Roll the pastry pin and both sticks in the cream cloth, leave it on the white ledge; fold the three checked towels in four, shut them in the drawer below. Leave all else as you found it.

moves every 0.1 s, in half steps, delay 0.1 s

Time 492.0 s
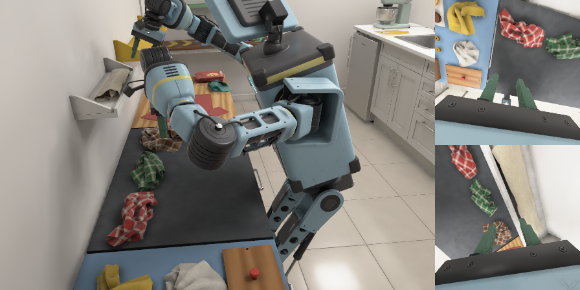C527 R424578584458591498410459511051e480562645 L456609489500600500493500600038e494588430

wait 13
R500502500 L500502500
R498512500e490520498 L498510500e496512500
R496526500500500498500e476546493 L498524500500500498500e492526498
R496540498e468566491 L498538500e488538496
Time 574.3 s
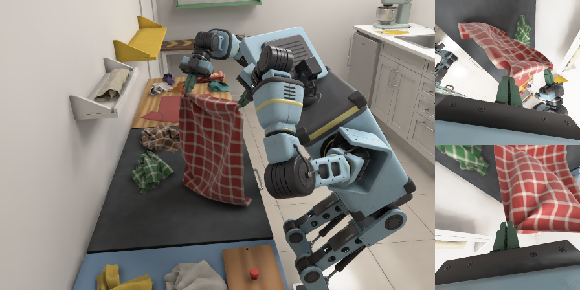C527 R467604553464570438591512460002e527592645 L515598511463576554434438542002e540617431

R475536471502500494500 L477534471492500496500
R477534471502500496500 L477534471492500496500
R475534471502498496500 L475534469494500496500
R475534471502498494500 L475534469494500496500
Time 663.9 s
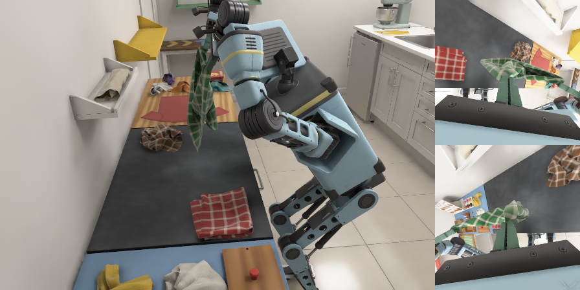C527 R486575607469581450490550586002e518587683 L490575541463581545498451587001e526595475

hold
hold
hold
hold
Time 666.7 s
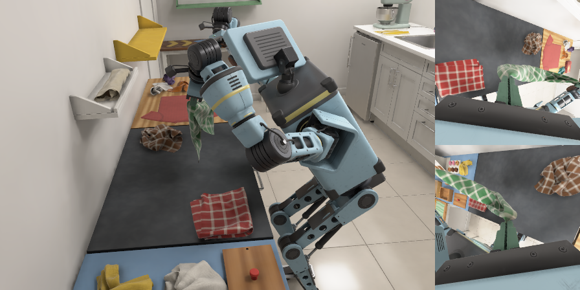C527 R494596634480583448447536577002e524610707 L477596518477582552516451586001e530611461

hold
hold
hold
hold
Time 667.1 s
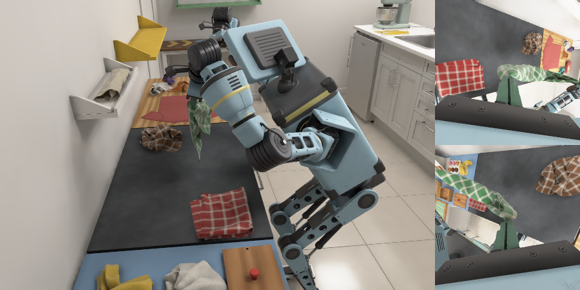C527 R494596634480583448447536577002e524610707 L477596518477582552516451586001e530611461

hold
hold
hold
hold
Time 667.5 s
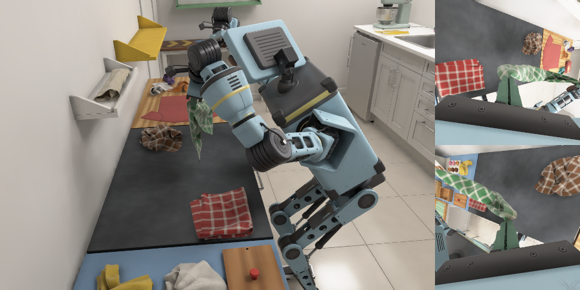C527 R494596634480583448447536577002e524610707 L477596518477582552516451586001e530611461

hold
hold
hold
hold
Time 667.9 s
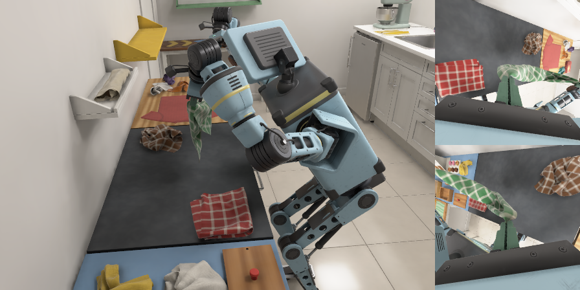C527 R494596634480583448447536577002e524610707 L477596518477582552516451586001e530611461

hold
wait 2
R510516494 L510516492498502500500
R520536487e514512516 L520536485
R526550481e519518522 L529550479500500500500
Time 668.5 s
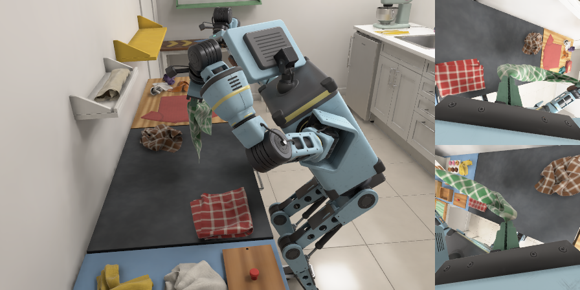C527 R495599633480583448448536577002e526611709 L478599517477583551517452586001e532614458

R531558479 L533558477
R528564481 L530564481
R524566483 L524566485498500500500
R516562486502498500500 L514564488496500498500
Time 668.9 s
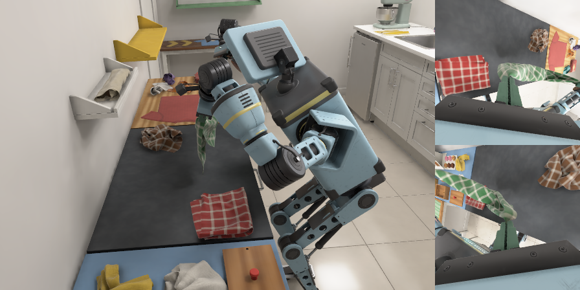C527 R501612629480583448448536577002e530617714 L485612512477583551516452586001e541623449

R508558490506496500500 L508558492494498494500
R502554494510492500500 L502554496492496492500
R498552498512490502500 L498552498490494492500
R492546502510492502500 L492546498490494492500e502506498
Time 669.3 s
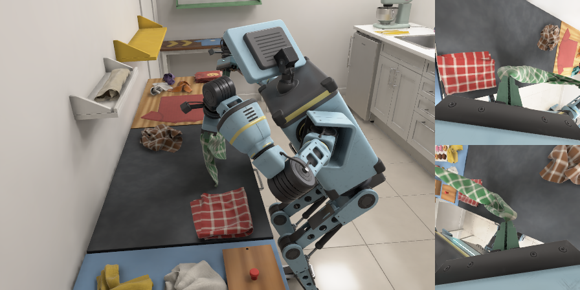C527 R503625627482586452444531577002e529621715 L486625511479586546512455589001e544628447

R484540504508494500500 L486540500494496494500e496502502
R472536503506496500500 L472536501494496496500
R460534503506496500500 L460534503494496496500
R454532505506496500500e488506492 L454530505494496496500
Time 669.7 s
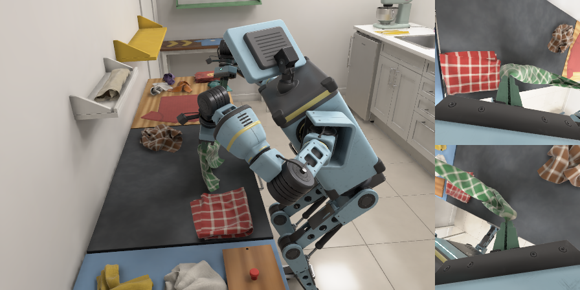C527 R498634627483588456441527576002e528624714 L481634511482590541507460591001e541629448

R452532505506496500500 L452532505494496496500
R454532505506496502500 L454534503496498498500
R456536505506494502500 L456534503496498498500
R458538505 L458536503494496498500
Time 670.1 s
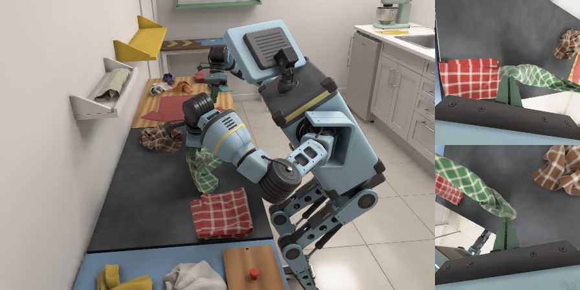C527 R488641628485590459438523575002e525627712 L471641512484591537504463593001e534631453

R460538505504496500500 L458538505494496496500
R460538505506496500500 L460538505496496496500
R458538505506496500500 L458538503496496498500
R460538505504496500500 L458538503494496498500
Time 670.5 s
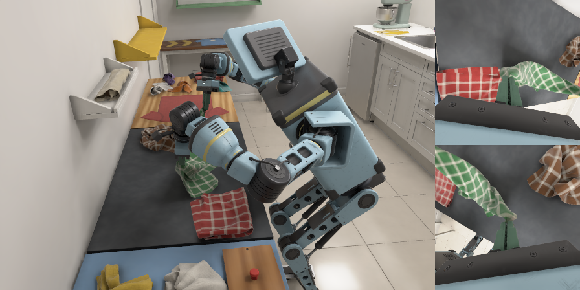C527 R478650629486591462436521574002e521630710 L462650513486593534500466594001e528633457

R460538505504496500500 L460538505494498498500e473502523
R460538505506496502500 L460536505494498498500e475502523
R460538503506496502500 L460536503494496498500e473504525
R456542503506494500500 L458536501494496496500e471506529
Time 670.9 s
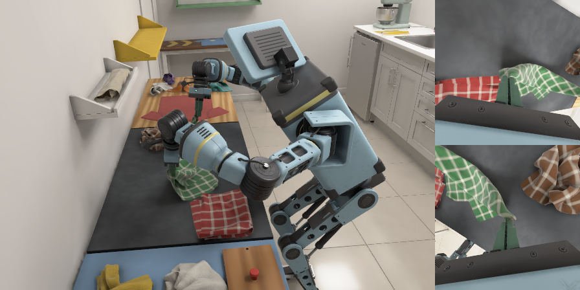C527 R469658630487593465433518572002e518633708 L453658514487595529497470595001e522634463

R452542505506494500500 L458534501494496496500e471504531
R454540505506494500500 L458534503494494496500
R462536503508496500500 L462532503494494498500
R474526501506496500500 L468534503492496498500
